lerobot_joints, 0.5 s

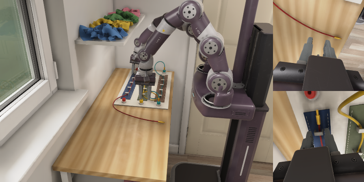R joints 25 38 29 68 4 37 62, 522 -390 37, 14 -1 -99, -99 -1 -14, 30. L joints -11 20 4 120 0 35 -80, 392 126 129, 0 0 -100, -100 1 0, 30. Torso joints 650. Base. Camera 271 1200 713, 13 -88 -46, -99 -15 0
{"right_j1.pos": 24.7, "right_j2.pos": 38.1, "right_j3.pos": 29.0, "right_j4.pos": 68.4, "right_j5.pos": 4.5, "right_j6.pos": 37.0, "right_j7.pos": 61.5, "right_grip.pos": 32, "left_j1.pos": -10.6, "left_j2.pos": 19.8, "left_j3.pos": 4.4, "left_j4.pos": 120.4, "left_j5.pos": 0.1, "left_j6.pos": 35.3, "left_j7.pos": -80.0, "left_grip.pos": 32, "t1.pos": 649.9, "forward.pos": 0.0, "left.pos": 0.0, "turn_left.pos": 0.0}

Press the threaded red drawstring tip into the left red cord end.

{"right_j1.pos": 21.0, "right_j2.pos": 35.2, "right_j3.pos": 29.3, "right_j4.pos": 70.3, "right_j5.pos": -11.2, "right_j6.pos": 36.2, "right_j7.pos": 41.2, "right_grip.pos": 29, "left_j1.pos": -10.6, "left_j2.pos": 19.7, "left_j3.pos": 4.4, "left_j4.pos": 120.4, "left_j5.pos": 0.1, "left_j6.pos": 35.2, "left_j7.pos": -80.0, "left_grip.pos": 32, "t1.pos": 649.9, "forward.pos": -0.1, "left.pos": -0.1, "turn_left.pos": 0.0}
